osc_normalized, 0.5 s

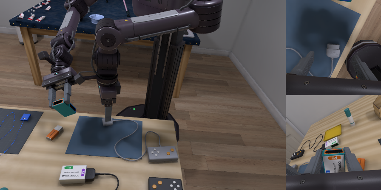R 691 51 125, 61 74 -29, 61 -67 -42, 44. L 572 144 74, 2 -2 -100, -59 -80 1, 80. Camera 963 543 570, -67 -43 -60, -60 79 11

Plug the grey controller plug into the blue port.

[0.005, -0.006, 0.005, 0.012, -0.031, 0.013, 0.37, 0.010, -0.010, 0.008, 0.015, 0.020, 0.009, -0.46]
